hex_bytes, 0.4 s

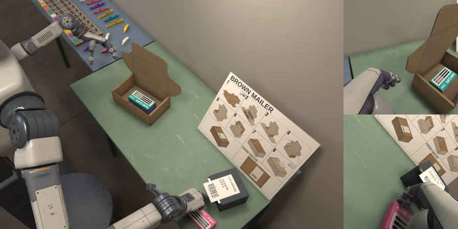R 71 1125 393, 13 99 -7, 72 -5 69, 50, tips 15 14 124, 24 79 125, 6 79 125, -10 41 58, -21 40 53. L -319 1009 1047, 22 76 -61, -89 -10 -44, 96, tips 15 12 123, 21 -106 124, 4 -106 125, -12 -106 122, -28 -105 102. Base. Camera 1927, 0 81 59, 100 0 0

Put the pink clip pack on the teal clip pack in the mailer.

7B0740574800800800A1C8008008008008008008008008008018097EE7FA8107F0800800800800800800000800800800800800800800800800800800800800800800800800800
